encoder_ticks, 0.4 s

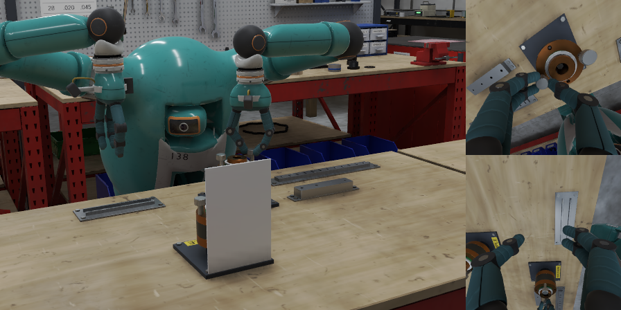R joints 119 92 -74 113 -69 98 50, 436 -302 1026, 1 -1 -100, -100 0 -1, 61, tips 0 -40 146, 12 38 147, -12 38 147. L joints 124 45 -75 101 -74 91 -41, 443 9 981, 0 0 -100, -58 -82 0, 11, tips 0 15 145, 12 -13 146, -12 -14 146. Torso joints 405. Base. Camera 1627 -632 1320, -86 43 -26, 45 89 -2
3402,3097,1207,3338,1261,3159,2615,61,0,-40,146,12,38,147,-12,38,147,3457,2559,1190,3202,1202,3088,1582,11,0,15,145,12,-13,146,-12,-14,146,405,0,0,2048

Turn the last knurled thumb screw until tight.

3402,3097,1207,3338,1261,3160,2616,61,0,-40,146,12,39,147,-12,39,147,3419,2553,1241,3208,1175,3125,984,0,0,5,141,12,-6,143,-12,-6,143,405,0,0,2048
